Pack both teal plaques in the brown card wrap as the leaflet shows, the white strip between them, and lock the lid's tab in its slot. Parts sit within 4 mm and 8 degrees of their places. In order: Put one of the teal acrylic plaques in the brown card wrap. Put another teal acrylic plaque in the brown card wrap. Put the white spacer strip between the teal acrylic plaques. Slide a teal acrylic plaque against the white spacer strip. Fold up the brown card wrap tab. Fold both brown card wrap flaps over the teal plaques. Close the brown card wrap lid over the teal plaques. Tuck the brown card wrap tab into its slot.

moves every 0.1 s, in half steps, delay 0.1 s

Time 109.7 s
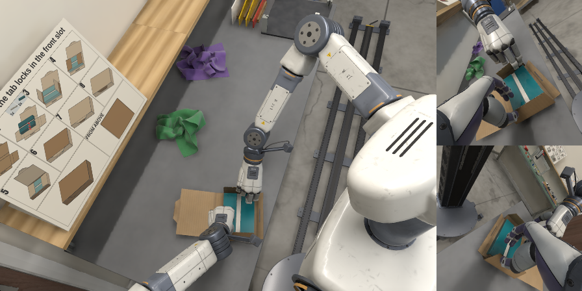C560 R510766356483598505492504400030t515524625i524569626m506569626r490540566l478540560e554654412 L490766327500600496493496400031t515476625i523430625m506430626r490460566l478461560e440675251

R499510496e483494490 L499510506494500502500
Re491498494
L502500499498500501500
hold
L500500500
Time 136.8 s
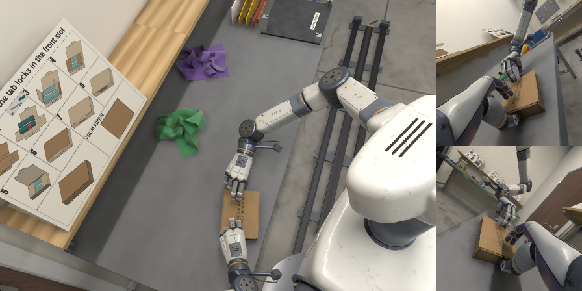C560 R499776359480584450470446421042t514518625i523575625m506575625r490540566l478539559e578703410 L496776325492584553513554417042t515482625i524425626m506426626r490460566l479461560e452704231

R502498516 L498494481
R504494525t504506499 L499494473t501493499e508496461
R503492528 L498494471e510496457
R503496520t497498500 L499498478t499502501
Rt496496500 L498498491t499505501
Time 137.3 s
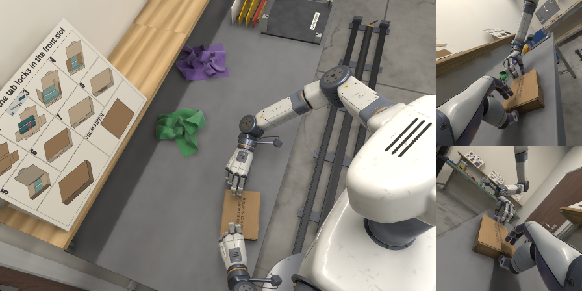C560 R500775364481584449470445422036t519524624i523575625m506575625r490540566l478539559e579702411 L496775320491584554513554417036t516476624i524425626m506426626r490460566l479461560e453703224

Rt497496500
hold
hold
R501474512502500499500t499496500i500503500m500503500 L498474487497500500500t500504500i500497500m500496500
R502450526504502499500t499493500i500506500m500506500 L496450475496500498500t500505500i500495500m500495500
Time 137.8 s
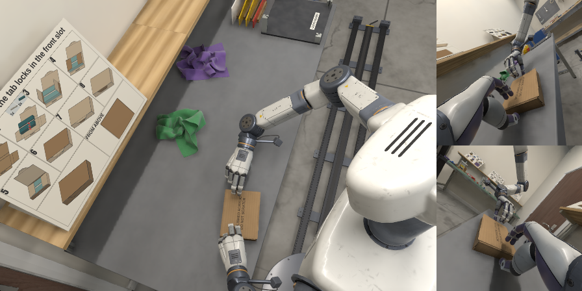C560 R500774364481584449470446422041t516519624i523575625m506575625r490540566l478539559e579701411 L495774319492584553513554417041t515481625i524425626m506425626r490460566l479461560e453702223

R503430538506502498500t499493500i500506500m500506500 L492432466494502499500t500506500i500494500m500494500
R507432535506502498500t500494500i500505500m500505500 L493432465494502499500
R505430534506502498500t500494500i500505500m500505500 L492432466493502500500t500506500i500495500m500494500e497438450
R504432535506502498500i500505500m500505500 L493432468493502498500m500496500e505440444
R504432535508502497500t500494500i500506500m500506500 L491432469493502498500t500507500i500494500m500494500
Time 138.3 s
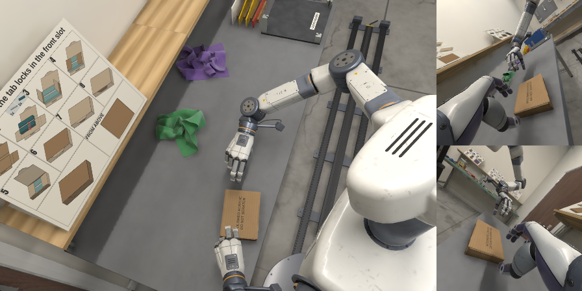C560 R501758373481587454468450419060t515509624i523584625m506584625r490540566l478539559e585690417 L494758311493587549512550414058t515490625i524417626m506416626r490460566l479461560e452689210

R504436532 L494436469494502499500
R503456520503500498500 L496456478
hold
R500498503
hold
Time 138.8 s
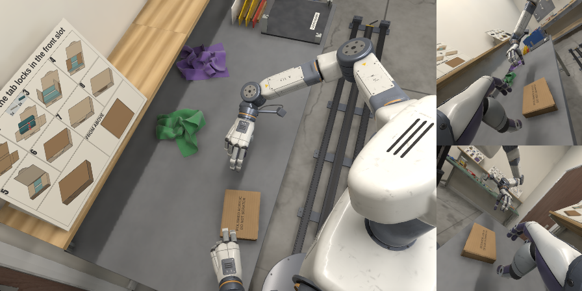C560 R502749377482588456467453418068t515505624i523588625m506588625r490540566l478539559e588684419 L493749307493588547511547413067t515494625i524412626m506412626r490460566l479461560e455681202

hold
hold
hold
R503500500
hold
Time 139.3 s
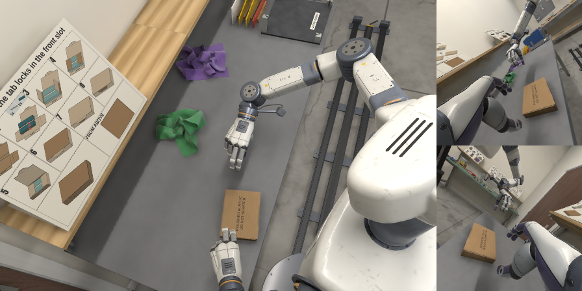C560 R502749377482588456467453418068t515505624i523588625m506588625r490540566l478539559e588684419 L493749307493588547511547413067t515494625i524412626m506412626r490460566l479461560e455681202

hold
hold
hold
hold
hold
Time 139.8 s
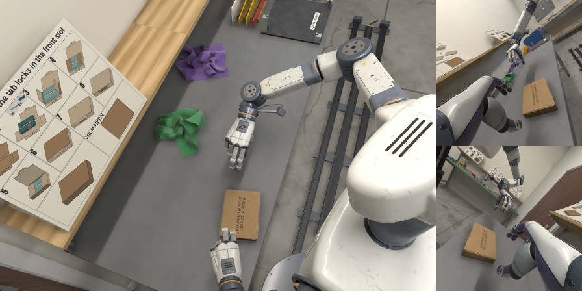C560 R502749377482588456467453418068t515505624i523588625m506588625r490540566l478539559e588684419 L493749307494588547511547413067t515494625i524412626m506412626r490460566l479461560e455681202

hold
hold
hold
hold
hold
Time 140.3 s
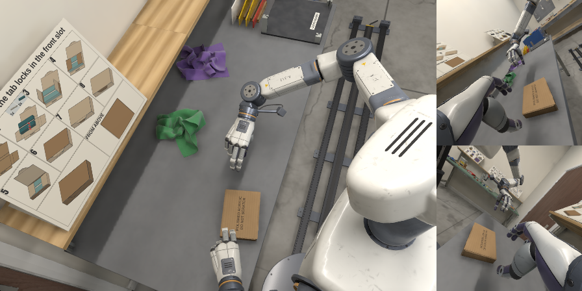C560 R502749377482588456467453418068t515505624i523588625m506588625r490540566l478539559e588684419 L493749307494588547511547413067t515494625i524412626m506412626r490460566l479461560e455681202

done
